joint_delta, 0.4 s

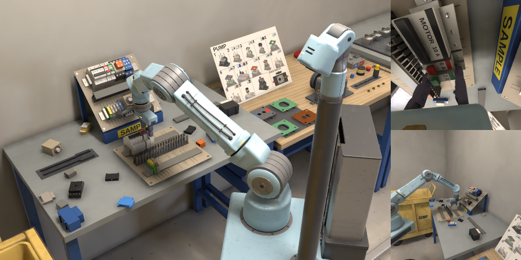R joints 17 52 -34 78 11 69 59, 555 -358 83, 0 0 -100, 71 -70 0, 44. Torso joints 529. Base. Camera 62 1122 1089, 16 -82 -55, -98 -17 -3

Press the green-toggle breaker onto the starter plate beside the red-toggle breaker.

R503514508503518479500491 B500500500
